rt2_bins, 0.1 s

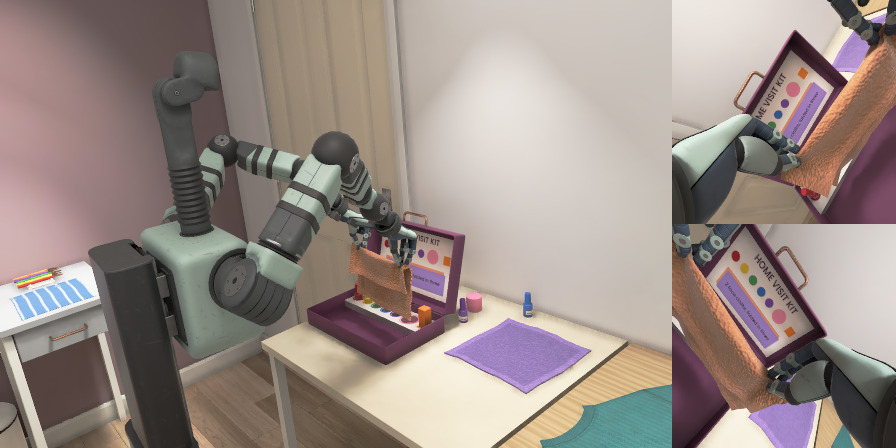R 561 -14 238, -1 -1 -100, 99 16 -1, 2, tips 13 28 105, 21 42 105, 5 43 105, -9 36 47. L 565 172 239, 0 -1 -100, -98 18 0, 0, tips 13 -31 106, 21 -42 106, 5 -43 106, -9 -36 47. Base. Camera -289 -1095 798, 50 81 -30, 83 -55 -11

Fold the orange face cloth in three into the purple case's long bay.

0 128 128 128 128 128 128 255 128 128 128 128 128 128 128 128 128 128 128 128 128 128 128 128 128 128 255 128 128 128 128 128 128 128 128 128 128 128 128 126 129 133
